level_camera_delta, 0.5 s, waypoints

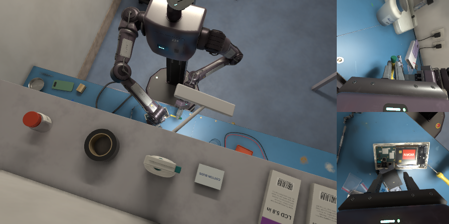R -82 1419 345, -5 99 10, 92 0 40, 59. L 66 1381 374, -30 58 -76, -61 -73 -32, 8. Base. Camera 1459, 0 96 28, 100 0 0

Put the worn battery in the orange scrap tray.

R509496527505577498500 L479486502487511478492 B500500500
